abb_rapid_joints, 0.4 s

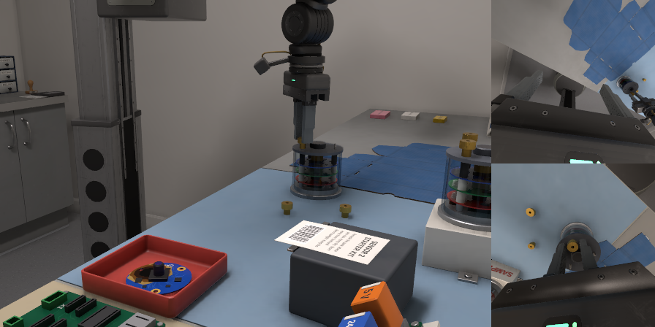R joints 81 50 -104 106 -72 -11 116, 462 -355 941, 0 0 -100, -47 88 0, 26. L joints 121 -4 -126 56 -77 46 145, 626 90 1249, 0 0 -100, 0 -100 0, 110. Torso joints 864. Base. Camera 515 -1281 1130, -17 95 -26, 98 18 1
T_ROB_R: MoveAbsJ [81.4,50.3,-103.7,105.6,-71.7,-10.6,116.0], vmax, fine, tool0;
T_ROB_R: g_MoveTo 25.8;
T_ROB_L: MoveAbsJ [120.7,-3.7,-126.2,56.4,-76.5,46.1,145.5], vmax, fine, tool0;
T_ROB_L: g_MoveTo 110.0;
Set_torso [864.4];
Set_base [0.0,0.0,0.0];

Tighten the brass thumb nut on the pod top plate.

T_ROB_R: MoveAbsJ [84.2,49.6,-108.5,105.6,-68.8,-9.5,59.2], vmax, fine, tool0;
T_ROB_L: MoveAbsJ [120.6,-3.5,-126.0,56.6,-76.5,45.9,145.6], vmax, fine, tool0;
